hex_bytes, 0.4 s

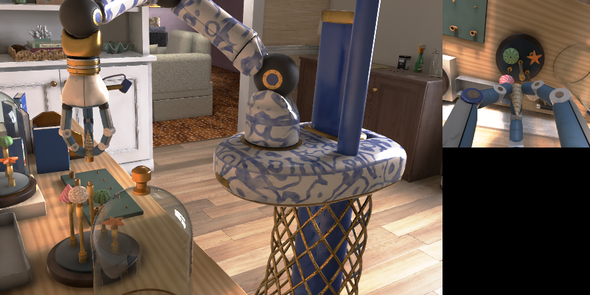R -255 295 825, -1 100 0, 24 1 -97, 16, tips 0 -15 146, 15 9 146, -13 8 146. Base. Camera 547, 1 33 94, 100 -4 0

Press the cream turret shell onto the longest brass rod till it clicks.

7F78B67D9800800800FE7800800800800800800800800800800800800
